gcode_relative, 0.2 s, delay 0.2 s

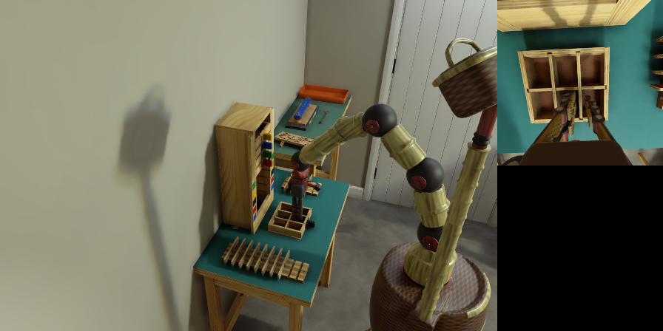R 600 -26 42, 0 0 -100, 28 -96 0, 19. Base. Camera -131 1192 1268, 53 -64 -56, -78 -62 -3

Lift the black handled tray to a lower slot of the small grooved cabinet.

G91 G1 X-2.4 Y-14.3 Z4.2 A1.6 B-5.6 C0.0 S19.0
